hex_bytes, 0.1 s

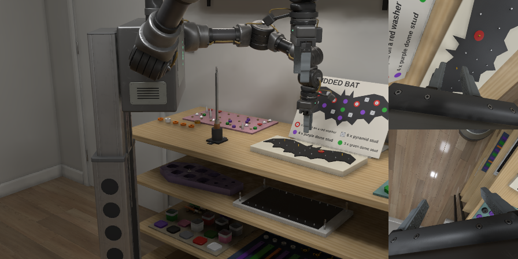R 266 228 1218, 0 100 0, 6 0 100, 110. L 445 576 1868, 0 100 0, -47 0 -88, 32. Base. Camera 679, -1 29 96, 100 2 0

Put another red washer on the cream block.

8008008008008008000007277477FF81180B718B50800800800
